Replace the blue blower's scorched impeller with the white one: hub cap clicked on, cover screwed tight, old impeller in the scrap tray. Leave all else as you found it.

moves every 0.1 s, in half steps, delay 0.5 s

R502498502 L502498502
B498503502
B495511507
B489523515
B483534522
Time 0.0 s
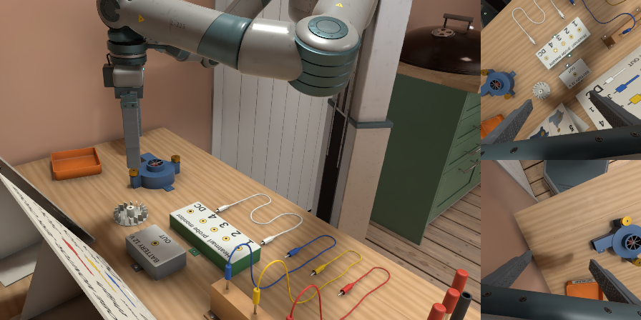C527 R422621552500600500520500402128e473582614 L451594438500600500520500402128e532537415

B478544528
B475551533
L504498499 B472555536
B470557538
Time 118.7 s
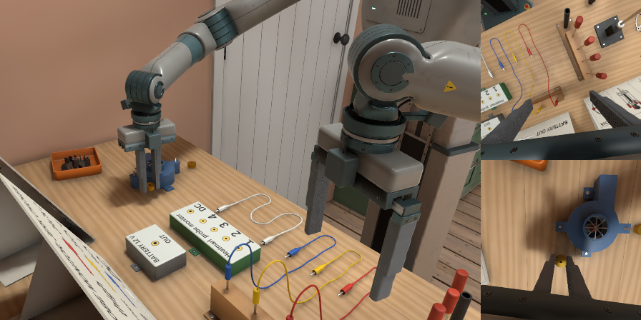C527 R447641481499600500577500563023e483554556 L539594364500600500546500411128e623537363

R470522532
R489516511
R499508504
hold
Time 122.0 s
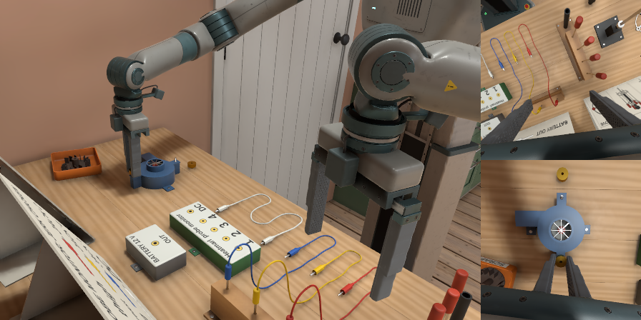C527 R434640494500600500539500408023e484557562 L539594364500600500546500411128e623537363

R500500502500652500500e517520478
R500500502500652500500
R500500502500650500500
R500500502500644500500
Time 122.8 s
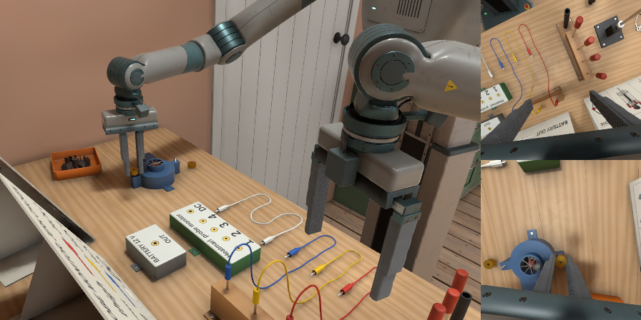C527 R434640494500600500406500465023e489564559 L539594364500600500546500411128e623537363

hold
hold
hold
R502498502
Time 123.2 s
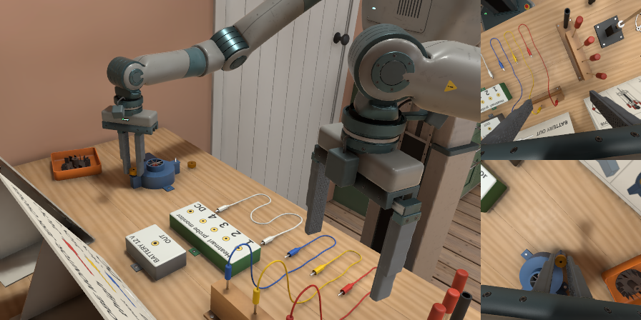C527 R434640494500600500402500520036e493568556 L539594364500600500546500411128e623537363

R502498502500492500500
R502498502500452500500e488484502
R500498502500406500500
R500498502500372500500
R501498504500356498500
R502498502500350498500
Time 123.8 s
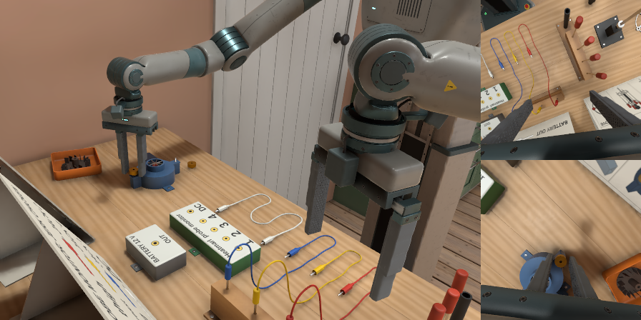C527 R434640494500600500402500520036e493568556 L539594364500600500546500411128e623537363

R500496502498348498500e477470509
R501498504498348500500
R501498504500348500500
R502498502500348500500
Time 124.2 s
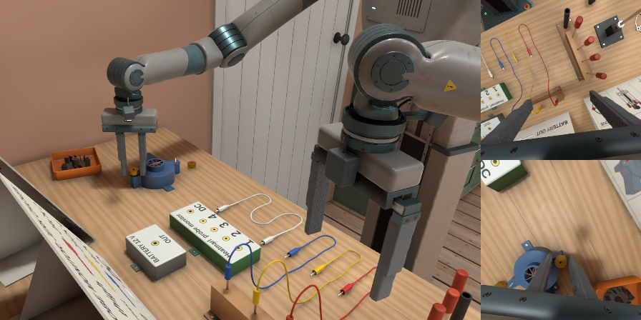C527 R434640494500600501405500470036e490565558 L539594364500600500546500411128e623537363

R502498504500350500500
R500496502500350498500e482470498
R502498502500348498500
R500496502500348500500
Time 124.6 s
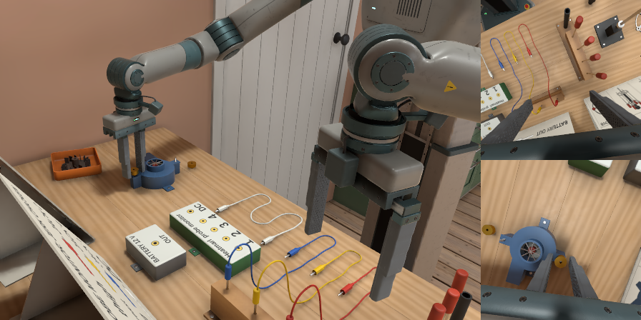C527 R434640494500600500460500408036e487561561 L539594364500600500546500411128e623537363

R502496504500348500500
R502496504500348500500
R502498502500348500500
R502498502500348500500e487476492
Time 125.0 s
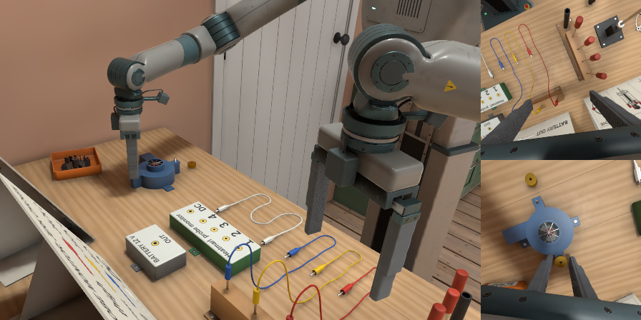C527 R434640494500600500533500406036e485558562 L539594364500600500546500411128e623537363

R500498502500348500500
R500496502500350500500
R502498504500350500500
R501498504500348500500
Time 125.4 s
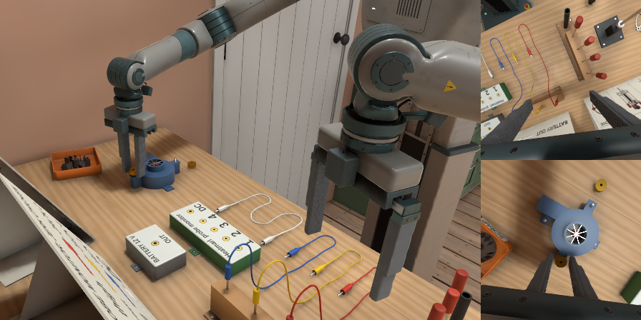C527 R434640494500600500593500464036e482554563 L539594364500600500546500411128e623537363

R501498504500348498500
R501498504500348500500e491480491
R502496502500348500500
R500496502498348500500
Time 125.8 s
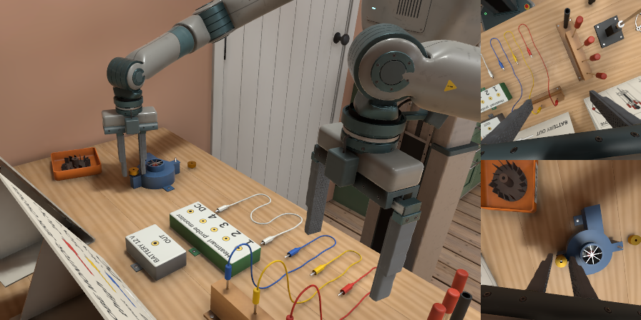C527 R434640494500600500588500547036e480550563 L539594364500600500546500411128e623537363

R502498502500356498500
R500498502500396500500
R502498502500442500464
R502498502
